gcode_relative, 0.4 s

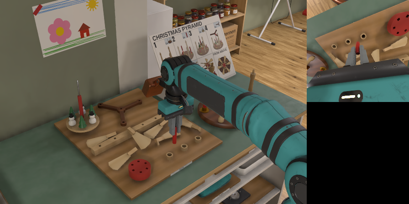R 425 -233 115, 0 0 -100, 42 91 0, 12. Camera -6 620 848, 43 -72 -55, -86 -52 0

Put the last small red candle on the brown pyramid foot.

G91 G1 X-7.6 Y-89.1 Z36.8 A0.3 B0.2 C-3.9 S0.3
